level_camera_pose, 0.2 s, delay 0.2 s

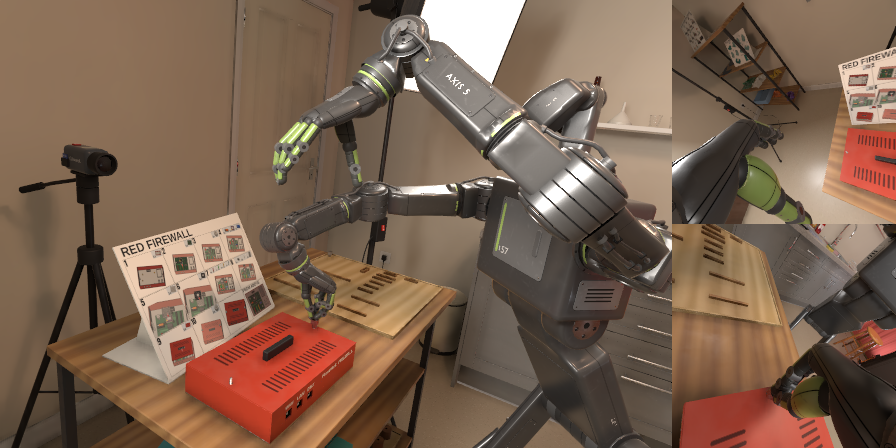R -2 458 901, 0 100 0, 94 0 34, 0, tips 14 41 125, 23 48 125, 6 51 125, -10 41 64, -21 39 58. L -14 90 616, 0 100 0, 97 0 23, 96, tips 15 12 123, 21 -106 124, 4 -106 125, -13 -107 122, -28 -104 102. Base. Camera 568, 3 25 97, 99 -11 0
R499614475500600500594500534000t500500500i500500500m500500500r500500500l500500500 L496522404500600500597500523096t500500500i500500500m500500500r500500500l500500500 B500500500

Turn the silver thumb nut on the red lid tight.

R500617475499600500599501515000t501504499i501502500m501499500 L497522404
